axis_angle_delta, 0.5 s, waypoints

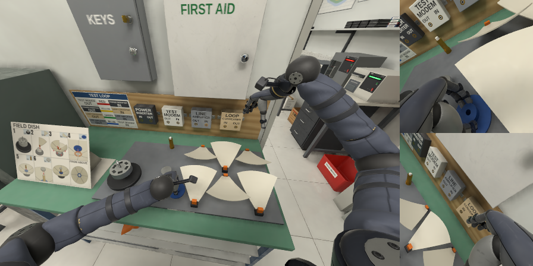R 512 -372 1190, 0 0 -100, 100 0 0, 96, tips 15 -12 123, 21 106 124, 4 106 125, -13 107 122, -28 104 102. L 492 -21 882, 0 -8 -100, -100 9 -1, 28, tips 15 -24 124, 24 -67 125, 6 -67 125, -10 -40 63, -21 -39 56. Base. Camera 133 -26 1469, 76 -24 -61, -30 -95 0

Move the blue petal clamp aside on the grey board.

right position: 0.0 0.0 0.0
left position: 0.7 0.8 1.6; rotation: 0.02 0.92 0.39 0.2; gripper: 1.3; thumb: 0.2 -1.9 -0.5; index: -0.1 1.0 -0.2; middle: 0.0 1.0 -0.3; ring: 0.0 -0.1 -0.5; little: 0.0 0.0 -0.3
base: 0.0 0.0 0.0
